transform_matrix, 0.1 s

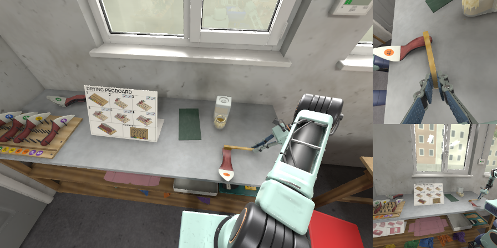R 488 -195 38, -14 66 -74, 98 -3 -21, 13. Base. Head 6 49. Camera -2 143 762, 66 7 -75, 10 -99 0
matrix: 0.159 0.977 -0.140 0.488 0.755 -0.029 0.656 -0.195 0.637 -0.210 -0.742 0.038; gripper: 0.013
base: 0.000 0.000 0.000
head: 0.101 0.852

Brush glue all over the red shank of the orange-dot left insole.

matrix: 0.159 0.977 -0.139 0.487 0.754 -0.029 0.657 -0.213 0.638 -0.209 -0.741 0.038; gripper: 0.010
head: 0.098 0.850
